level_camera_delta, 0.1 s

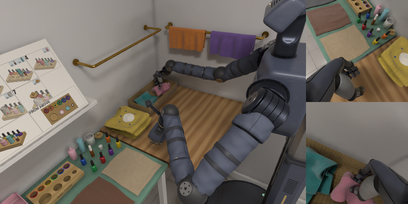R -28 787 1308, -7 100 2, -65 -6 76, 9, tips 16 27 125, 21 52 126, 5 51 127, -12 46 121, -28 49 109. L -39 726 773, 6 68 73, 62 -60 51, 32, tips 15 -23 124, 21 -70 125, 4 -70 125, -13 -70 122, -28 -73 109. Base. Camera 858, -5 58 82, 100 8 0

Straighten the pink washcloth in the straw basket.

R499484502502496500491t505547477i497473486m500484491r501496498 L500500500t500500500i500500500m500500500l500500500 B500500500
